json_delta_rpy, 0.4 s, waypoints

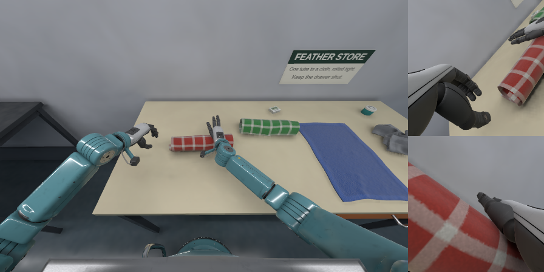R 627 -52 817, 54 10 -84, 84 -6 53, 30, tips 56 103 74, 26 143 97, 5 153 102. L 509 221 924, 32 -12 -94, -90 28 -34, 34, tips 15 -22 124, 21 -71 125, 4 -72 125. Base. Head 0 49. Camera 142 0 1372, 66 0 -75, 0 -100 0

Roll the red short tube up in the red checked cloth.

{"right": {"position": {"x": -0.2, "y": -0.4, "z": -2.2}, "rotation": {"roll": -0.1, "pitch": -0.4, "yaw": 0.1}, "thumb": {"thumb_x": -0.7, "thumb_y": 0.6, "thumb_z": 1.0}, "index": {"index_x": 0.0, "index_y": -0.5, "index_z": 0.4}, "middle": {"middle_x": -0.5, "middle_y": -0.5, "middle_z": -0.2}}, "left": {"position": {"x": -9.4, "y": -46.4, "z": -6.5}, "rotation": {"roll": -6.1, "pitch": -7.3, "yaw": 12.5}, "thumb": {"thumb_x": 0.1, "thumb_y": 0.3, "thumb_z": 0.0}, "index": {"index_x": 0.0, "index_y": 0.2, "index_z": 0.0}, "middle": {"middle_x": 0.1, "middle_y": 0.6, "middle_z": 0.0}}, "base": {"forward": 0.0, "left": -0.1, "turn_left": 0.0}}
